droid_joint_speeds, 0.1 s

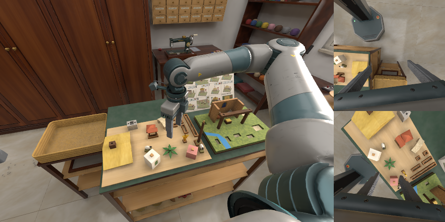R joints 103 52 -99 132 -83 86 46, 451 -238 1009, 0 -1 -100, 54 -84 1, 70. L joints 114 61 -88 122 -68 102 -116, 462 317 1150, 0 0 -100, 0 100 0, 128. Torso joints 715. Base. Head -27 41. Camera 130 -38 1448, 67 -34 -66, -45 -89 0

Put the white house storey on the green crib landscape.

[-0.22, -0.62, -0.11, -0.03, -0.36, -0.18, 0.94, 0.45, 0.00, 0.00, 0.00, 0.00, 0.00, 0.00, 0.00, 0.00, 0.002, 0.000, 0.000, 0.00, 0.00, 0.00]
